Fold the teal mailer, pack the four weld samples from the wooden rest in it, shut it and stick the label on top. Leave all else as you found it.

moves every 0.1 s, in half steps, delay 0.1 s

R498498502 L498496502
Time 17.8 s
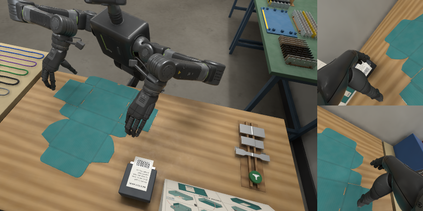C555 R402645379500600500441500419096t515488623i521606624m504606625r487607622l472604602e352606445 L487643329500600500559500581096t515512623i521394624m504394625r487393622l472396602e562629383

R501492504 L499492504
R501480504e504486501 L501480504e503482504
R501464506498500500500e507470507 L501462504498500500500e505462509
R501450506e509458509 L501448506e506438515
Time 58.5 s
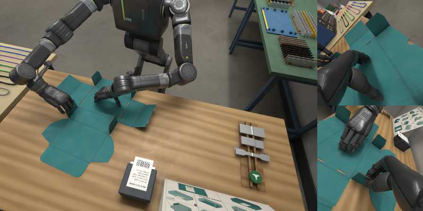C555 R399677366503600506593500464000t515538625i521554626m504553626r488552623l472553610e383630444 L443690383496600500593504463096t515512623i521394624m505395626r487393622l473398603e538649397

Rt502522491i499492496m500496497r500496498
Rt502521491i499490496m501495497
Rm501494497r501495498 Lt500498500
Lm497495500
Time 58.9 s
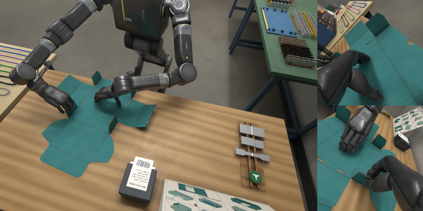C555 R399677366502600506593500464000t515540624i521553625m504553625r487552622l473551610e383630444 L443690384496600500593504463096t515512623i521394624m504394626r487393622l472397603e538649397

hold
R496500499 Lm497495500
Lt500497501
R496500499 Lt500496501
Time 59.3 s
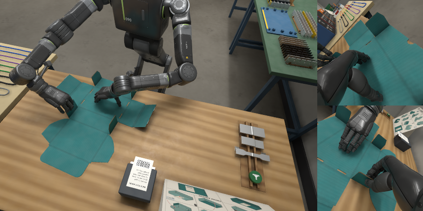C555 R399677366502600506593500464000t515540624i521553625m504553625r487552622l473551610e383630443 L443690383497600500593503463096t515512622i521394624m504394625r487393622l472397603e538649397

Lm497495500
hold
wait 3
R499496504
R501492510 Lm496496501
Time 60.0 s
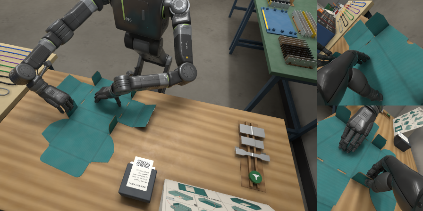C555 R399677366502600506593500464000t515540624i521553625m504553625r487552622l473551610e383630443 L443690383497600500593503463096t515511623i521394624m504393625r487393622l472397603e538649397

R504488518 Lt501497500
R507488523500502500500e469508526
R505490524494502503500e462510535
R505492520486500504500
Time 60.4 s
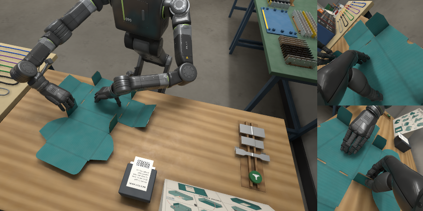C555 R400676368502600506593500464000t514540624i520553625m504553625r487552622l473551610e379632447 L443690383497600500593503462096t515511622i521394624m504392625r487393622l472397603e538649397

R506492517483500506500 Lm497501501
R508492517481500507500 L503524504t499496501m498502501
R509494519481500507500 Lm498503501
R507494519481500507500 Lm498504501
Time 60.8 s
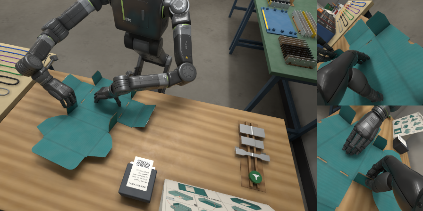C555 R401675371497600495593501464000t514540624i520553625m504553624r487552622l473551610e371635455 L443690383497600500593502462096t516512622i521394624m503389625r487393622l472397603e537649397

R507496519483500506500 Lm498504502
R506496517483500506500 Lm499505502
R508498517481500507500t504520491i500491496m500495498r501494497 Lt499495501m499506502
R509498519481500507500
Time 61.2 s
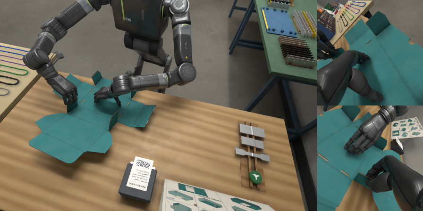C555 R401674374492598481593501464000t514540624i520553625m504553624r487552622l473551610e366638463 L442690383497600500593502462096t516513622i521394624m503390625r487393622l472397603e537649397

R509500519481500507500 Lm499507502
R509502519481500507500 Lt498495501m499508503
R509504521475500509500 Lm499509503
R510506527471500510500
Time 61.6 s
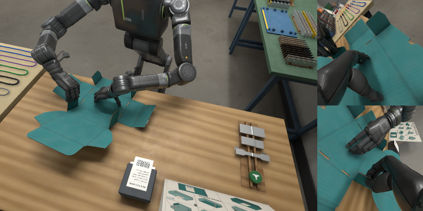C555 R402674376487594467593500464000t515539624i521552625m504552625r487552622l473551610e363641470 L442690383497600500593502463096t516513622i521394624m503390624r487393622l472397603e537649397

R512508531469500512500 Lm500510503
R512512531471500512500 Lm500511503
R515516534485500506500
R515520536502500498500 Lt498495501m500512502
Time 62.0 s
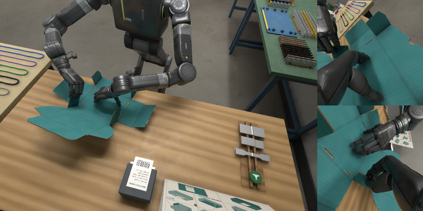C555 R404675380480583448593500464000t515539624i521552625m504552624r487552622l473551610e359644481 L442690384497600500593503463096t515513622i521394624m503390625r487393622l472397603e537649397

R517528536511500494500
R515532534513500494500 Lm500513502
R512536529512502496500t506521492i499492497r501496498
R507534521510502497500 Lt499494501m501514503
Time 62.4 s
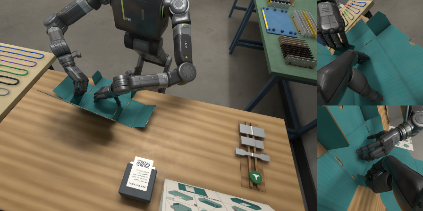C555 R407678387481584450593500464000t513540624i521553625m504552624r487551622l473551610e358645485 L442690384497600500593503463096t515513622i521394624m503391625r487393622l472397603e537649397

R504524512
Rt506520492l500498499 Lm501514503
Lt499495501m501515503
Lm501516503
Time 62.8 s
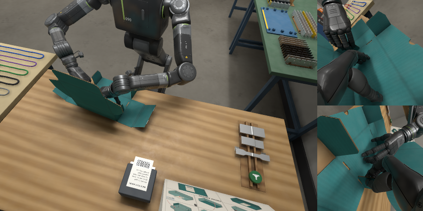C555 R408682390482586452593500464000t514540624i521553625m504553625r488552621l473551610e358646487 L442690384497600500593503463096t515512622i521394624m503391625r487393622l472397603e537649397

hold
Lm502517503
Rt507521492i499490496r501497498
Lm502517503
R496510501 Lm502518503
R496504497
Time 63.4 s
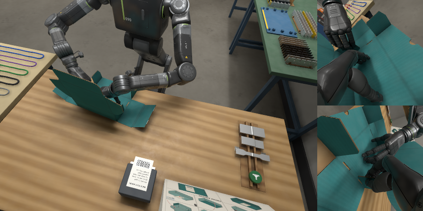C555 R408682390482586453593500464000t514540624i521553625m504553625r488552621l473551609e358646487 L442690384497600500593503463096t515513622i521394624m504391625r487393622l472397603e537649397

R492492489500500500500m500496498r500498499
R489482477496500503500 Lm502519502
R486476470492502503500e498488486
R485478466488502504500
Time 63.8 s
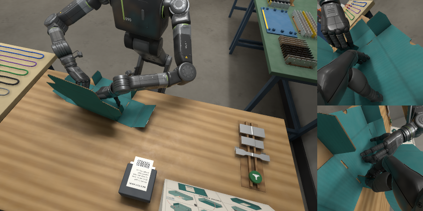C555 R407680388481586452593500464000t515541624i521554625m504553625r488553621l472550609e358646485 L442690384497600500593503463096t515513622i521394624m504392625r487393622l472397603e537649397

R485482464488502504500t505518493i499490496
R488488469490500503500t501509497i500495498m500497499r500498499 Lm501518502
R494494483t499500500i500501500m500500499r500499500 Lm501518502
Rt498499500m500501500r500501500l500501500 Lt500495501
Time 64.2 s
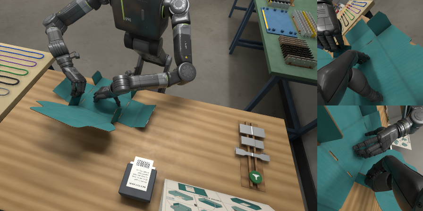C555 R405676382479582446593500464000t518541624i521554625m503554625r488554621l473549609e358644483 L442690384497600500593503463096t515513622i521394624m504393625r487393622l472397603e537649397

Rt499499500i500502500m500502500r500502500l500502500 Lm501518503
Rt499498500i500502500m500502500r500502499l500504500
Rt500497500i500503500m500503500r500503500l500504500
Rt500491500i500508500m500509500r500509500l499513500
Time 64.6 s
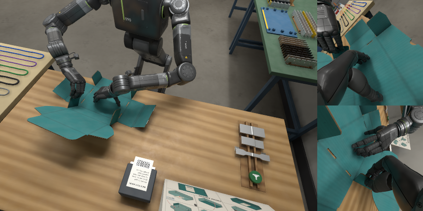C555 R404675381479581445593500464003t516538625i521556625m503556625r487555621l473551609e358644483 L442690384497600500593503463096t515512622i521394624m504394625r487393622l472397603e537649397

Ri500508500r500509500l499513500
Rt499494500r500507500
Rm501502500l500506500
hold
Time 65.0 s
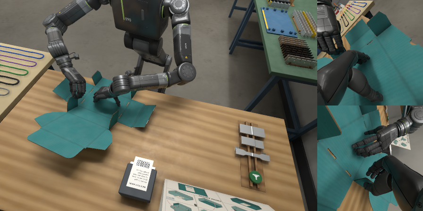C555 R404675381479581445593500464019t516530625i521564625m503564625r487564621l472565609e358644483 L442690384496600500593503463096t515512622i521394624m504394625r487393622l472397603e537649397

Rt500499500 Lm500517502
R502484500
R502460500
R505442507504500499500
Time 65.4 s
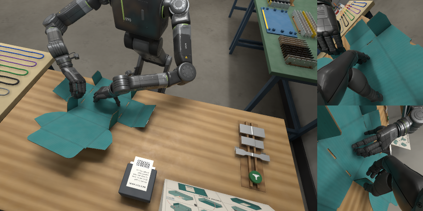C555 R404675381479581445593500464020t515529625i521565625m504565625r487565621l472567609e358644483 L442690384497600500593503463096t515512622i521394624m504394625r487393622l472397603e537649397

R511436525510500497500
R521448550519500493500
R530468573527500490500
R535484584531500488500 Lm501516502
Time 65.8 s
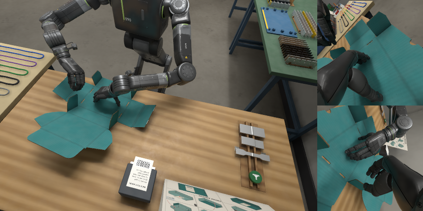C555 R406663387481585451593500464021t515529625i521565625m504565625r487565621l472567609e356639482 L442690384497600500593503463096t515512622i521394624m504394625r487393622l472397603e537649397

R538490590535500487500
R536490590535500487500
R536490588534500485500
R533500580533500488500
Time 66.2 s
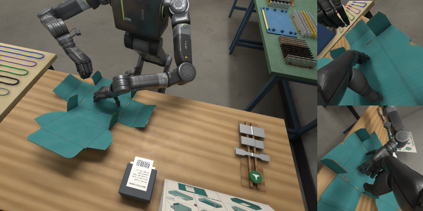C555 R414661406489595471593500464021t515529625i521565625m504565625r487565621l472567609e354636486 L442690384496600500593503463096t515512622i521394624m504394625r487393622l472397603e537649397

R532516570529500490500
R522536547519500493500
R511550523509500495500
R503542504
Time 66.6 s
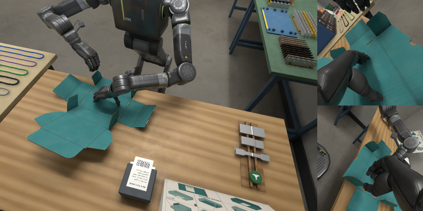C555 R420664421495599489593500464021t515529625i521565625m504565625r487565621l472567609e352636490 L442690384497600500593503463096t515512622i521394624m504394625r487393622l472397603e537649397

R502522498 Lt501496501
Lm501515503
R502500498
hold
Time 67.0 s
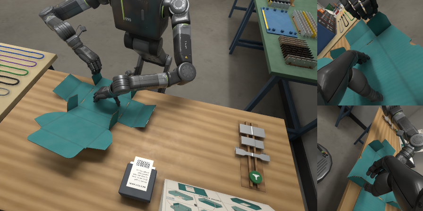C555 R420669422497599490593500464021t515529625i521565625m504565625r487565621l472567609e353638492 L442690384496600500593503463096t515512622i521394624m504394625r487393622l472397603e537649397

hold
hold
R502500498
R504500497 Lm500515502
hold
hold
Lm501514502
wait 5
Lt501496501
hold
Lm500513501
hold
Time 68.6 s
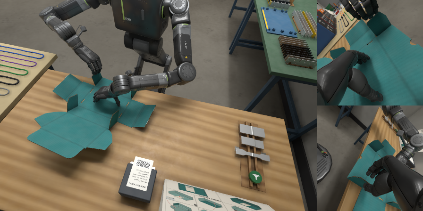C555 R420670422497599490593500464021t515529625i521565625m504565625r487565621l472567609e353638492 L442690384496600500593503463096t515512622i521394624m504394626r487393622l472397603e537649397

R502504498
R504518499 Lm501513502
R504530501500502500500e499504508
R504536503500504500500
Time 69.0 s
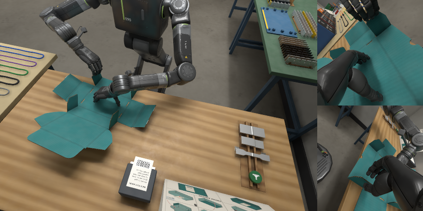C555 R421672422497599490593500464021t515529625i521565625m504565625r487565621l472567609e353639492 L442690384497600500593503463096t515512622i521394624m504394625r487393622l472397603e537649397

R504534503
R504520501
Lt502496501m501513503
hold
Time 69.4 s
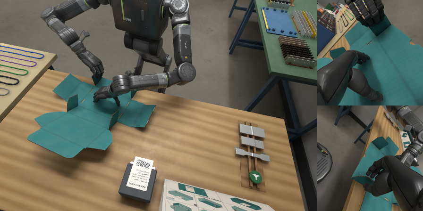C555 R421677423496599490593500462021t515529625i521565625m504565625r487565621l472567609e353640494 L442690384497600500593503463096t515512622i521394624m504394625r487393622l472397603e537649397

Rt500505500i500496500m500496500r500497500l500496500
Rt500506500i500495500m500495500r500495500l500495500
Ri500495500m500495500
Rt500505500i500495500m500495500r500495500l500496500
Rt500505500i500495500m500495500r500495500l500496500 Lm500513503
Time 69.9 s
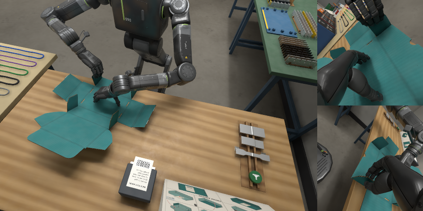C555 R421677423496599490593499462010t515534625i521560626m504560625r487560621l472563609e353641494 L442690384497600500593503463096t515512622i521394624m504394625r487393622l472397603e537649397

Rt500505500i500494500m500495500r500495500l500496500
Rt500505500i500494500m500495500r500495500l500496500
Rt500505500i500494500m500495500r500495500l500496500
Rt500507497i500497498m500499499r500494500l500493500
